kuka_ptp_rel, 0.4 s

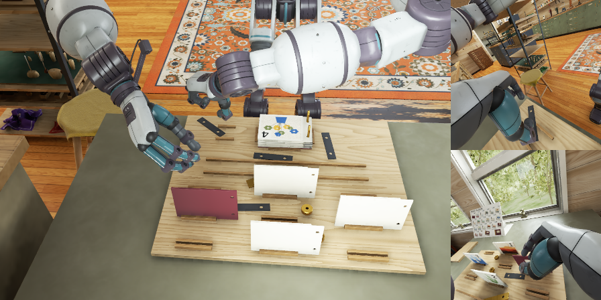R joints 121 60 -102 96 -69 21 -143, 836 -200 175, 0 76 -64, 100 0 -1, 16, tips 21 40 153, 30 76 154, 6 76 154. L joints 111 15 -92 89 122 -64 -56, 574 -204 77, -22 -2 -98, 51 85 -13, 33, tips 23 -21 140, 23 -95 140, 9 -54 93. Torso joints 369. Base. Camera 1431 -30 772, -71 -11 -70, -11 99 -5

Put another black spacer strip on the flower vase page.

R: GRIP(15.9)
L: PTP_REL {A1 4.69, A2 4.05, A3 -6.04, A4 9.57, A5 -11.30, A6 16.58, A7 24.96}
L: GRIP(14.7)
L: SET_thumb({thumb_x 0.1, thumb_y -11.1, thumb_z -0.9})
L: SET_index({index_x 0.6, index_y 9.5, index_z -1.1})
